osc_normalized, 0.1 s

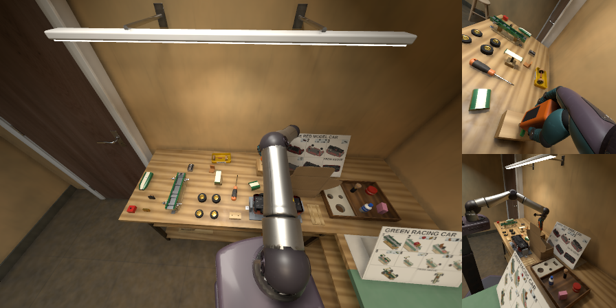R 664 -179 182, 0 0 -100, 45 89 0, 36, tips 16 20 124, 21 71 125, 4 71 125, -12 69 122, -28 103 103. Base. Camera 24 141 926, 67 -10 -74, -15 -99 0

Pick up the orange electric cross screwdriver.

[-0.017, 0.011, 0.113, 0.000, 0.000, 0.000, 0.55, 0.000, 0.000, 0.000, 0.000, 0.000, 0.000, 0.000, 0.000, 0.000, 0.000, 0.000, 0.000, 0.000, 0.000, 0.000, 0.000, 0.000, 0.000]
